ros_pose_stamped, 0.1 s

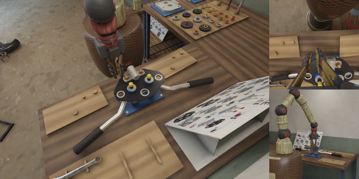R 393 -116 968, -1 0 -100, -4 100 0, 13. Camera 807 -197 1422, -54 20 -82, 43 90 -7
pose: {position: {x: 0.3929, y: -0.1160, z: 0.9684}, orientation: {x: 0.021, y: -1.000, z: -0.002, w: 0.006}}
gripper: {position: 0.0132}

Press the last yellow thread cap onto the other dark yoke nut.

pose: {position: {x: 0.3968, y: -0.1166, z: 0.9680}, orientation: {x: 0.020, y: -1.000, z: -0.001, w: 0.002}}
gripper: {position: 0.0133}
